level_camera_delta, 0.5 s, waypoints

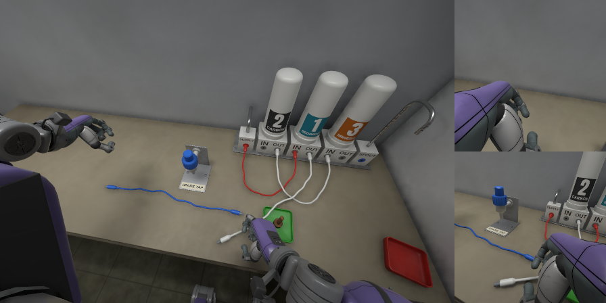R 43 522 100, -45 89 3, 7 0 100, 15, tips 17 26 107, 17 68 108, 6 43 74, -10 40 66. L -331 380 334, 41 89 20, 44 0 -90, 16, tips 17 -25 107, 17 -68 108, 6 -43 74, -10 -40 66. Base. Head 14 52. Camera 588, 0 79 61, 100 0 0

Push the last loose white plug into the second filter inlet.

R500500500500500500501t500500500i500500500m500500500r500500500 L501500500500500500501t500500500m500500500r500500500 B502510544 E499499
